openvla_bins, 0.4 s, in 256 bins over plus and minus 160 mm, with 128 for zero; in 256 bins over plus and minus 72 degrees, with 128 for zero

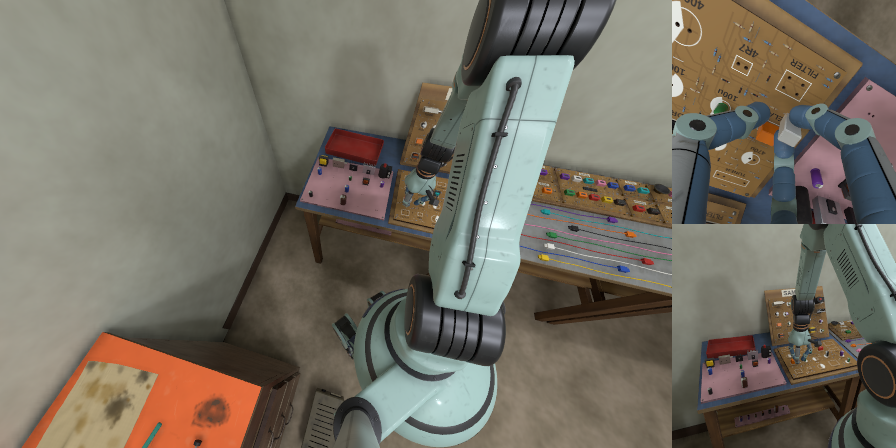R 268 -84 805, -1 48 88, -96 -24 12, 17, tips 0 -22 147, 12 7 148, -11 7 148. Base. Head -32 61. Camera 728, 0 -48 -87

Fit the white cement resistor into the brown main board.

165 149 127 128 128 128 3 128 128 128 128 128 128 128 128 128 128 128 128 128 128
